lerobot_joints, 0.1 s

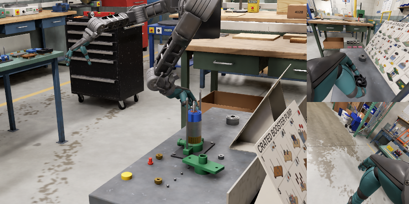R joints 67 44 -79 99 -138 67 -119, 612 -174 208, 0 0 -100, 100 0 0, 96, tips 15 -12 123, 21 106 124, 4 106 125, -13 107 122. L joints -4 101 -54 123 110 -70 -94, 61 423 120, -53 26 -80, 45 89 -1, 26, tips 16 -17 124, 15 -70 125, 7 -45 63, -10 -43 56. Torso joints 388. Base. Camera 277 2028 663, -3 -95 -30, -100 4 -2
{"right_j1.pos": 67.3, "right_j2.pos": 44.4, "right_j3.pos": -79.3, "right_j4.pos": 99.1, "right_j5.pos": -138.5, "right_j6.pos": 66.6, "right_j7.pos": -119.0, "right_grip.pos": 100, "right_thumb_x.pos": 14.9, "right_thumb_y.pos": -12.0, "right_thumb_z.pos": 123.1, "right_index_x.pos": 21.1, "right_index_y.pos": 105.6, "right_index_z.pos": 124.2, "right_middle_x.pos": 3.9, "right_middle_y.pos": 106.3, "right_middle_z.pos": 125.3, "right_ring_x.pos": -12.5, "right_ring_y.pos": 106.7, "right_ring_z.pos": 121.6, "left_j1.pos": -4.4, "left_j2.pos": 101.5, "left_j3.pos": -53.9, "left_j4.pos": 123.0, "left_j5.pos": 110.1, "left_j6.pos": -70.0, "left_j7.pos": -93.8, "left_grip.pos": 27, "left_thumb_x.pos": 15.9, "left_thumb_y.pos": -16.8, "left_thumb_z.pos": 124.4, "left_index_x.pos": 15.4, "left_index_y.pos": -70.2, "left_index_z.pos": 124.9, "left_middle_x.pos": 6.5, "left_middle_y.pos": -44.8, "left_middle_z.pos": 62.6, "left_ring_x.pos": -9.9, "left_ring_y.pos": -42.6, "left_ring_z.pos": 55.6, "t1.pos": 387.6, "forward.pos": 0.0, "left.pos": 0.0, "turn_left.pos": 0.0}

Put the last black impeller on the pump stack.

{"right_j1.pos": 67.3, "right_j2.pos": 44.4, "right_j3.pos": -79.3, "right_j4.pos": 99.1, "right_j5.pos": -138.5, "right_j6.pos": 66.7, "right_j7.pos": -119.0, "right_grip.pos": 100, "right_thumb_x.pos": 14.9, "right_thumb_y.pos": -12.0, "right_thumb_z.pos": 123.1, "right_index_x.pos": 21.1, "right_index_y.pos": 105.6, "right_index_z.pos": 124.3, "right_middle_x.pos": 3.9, "right_middle_y.pos": 106.3, "right_middle_z.pos": 125.3, "right_ring_x.pos": -12.6, "right_ring_y.pos": 106.7, "right_ring_z.pos": 121.6, "left_j1.pos": -1.5, "left_j2.pos": 106.9, "left_j3.pos": -51.7, "left_j4.pos": 121.1, "left_j5.pos": 115.0, "left_j6.pos": -76.5, "left_j7.pos": -100.1, "left_grip.pos": 11, "left_thumb_x.pos": 16.0, "left_thumb_y.pos": -30.7, "left_thumb_z.pos": 121.4, "left_index_x.pos": 16.3, "left_index_y.pos": -58.2, "left_index_z.pos": 121.8, "left_middle_x.pos": 6.5, "left_middle_y.pos": -44.8, "left_middle_z.pos": 62.4, "left_ring_x.pos": -9.9, "left_ring_y.pos": -42.8, "left_ring_z.pos": 55.5, "t1.pos": 387.6, "forward.pos": -0.1, "left.pos": -0.2, "turn_left.pos": 0.0}
